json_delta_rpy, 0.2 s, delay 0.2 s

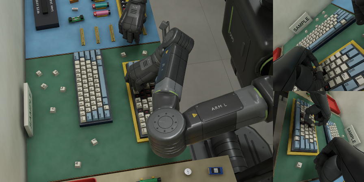R 350 -196 74, 0 0 -100, 50 87 0, 0, tips 21 44 80, 17 48 124, 6 44 74, -10 41 66, -23 39 60. L 364 -32 44, 0 0 -100, -100 0 0, 4, tips 17 -32 107, 18 -60 108, 7 -43 72, -10 -41 64, -21 -40 58. Base. Camera 499 738 1115, -9 -57 -82, -99 17 -1

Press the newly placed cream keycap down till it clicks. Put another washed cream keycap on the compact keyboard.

{"right": {"position": {"x": 0.2, "y": 1.1, "z": 0.1}}, "left": {"position": {"x": 0.5, "y": 0.6, "z": 0.1}, "grip": 0.04}}
